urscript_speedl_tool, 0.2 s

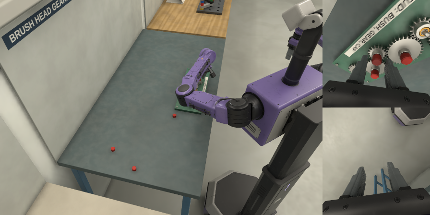R 798 882 1320, 0 100 0, -82 0 -57, 50. L 231 1001 1263, -11 95 28, -93 1 -38, 40. Base. Camera 1063, -1 71 70, 100 1 0

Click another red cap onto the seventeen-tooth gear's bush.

speedl(in_tool([0.000, 0.000, 0.000, 0.00, 0.00, 0.00]), a=5) # right
rq_move(119) # right
speedl(in_tool([-0.001, 0.005, -0.011, 0.00, 0.00, 0.00]), a=5) # left
rq_move(147) # left
set_base([0.000, 0.000, 0.00])
